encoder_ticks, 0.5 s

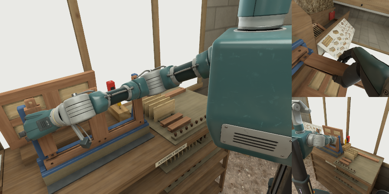R joints 65 7 -80 90 3 -65 -3, 642 163 242, 83 -32 -45, 35 94 -2, 37, tips 17 20 124, 24 72 125, 6 71 125, -10 43 56, -22 42 51. Torso joints 759. Base. Camera 69 388 567, 47 -77 -43, -87 -49 -8
2790,2123,1140,3068,2081,1305,2018,37,17,20,124,24,72,125,6,71,125,-10,43,56,-22,42,51,759,0,0,2048

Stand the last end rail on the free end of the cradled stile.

2788,2123,1144,3058,2094,1315,2014,22,19,65,106,21,46,117,5,49,116,-10,43,56,-21,42,51,760,0,0,2048
